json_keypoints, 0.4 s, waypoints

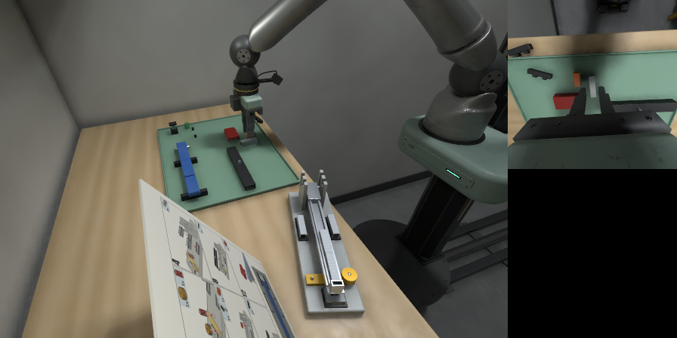R 574 -226 53, 0 0 -100, -2 100 0, 23. Camera 801 447 469, -26 -74 -62, -94 35 -2
{"arm": {"points": [574.0, -227.0, 173.0, 574.3, -247.9, 52.9, 573.4, -205.1, 53.1]}}

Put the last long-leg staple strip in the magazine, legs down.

{"arm": {"points": [574.0, -225.5, 148.4, 574.4, -246.7, 28.3, 573.7, -203.9, 28.4]}}
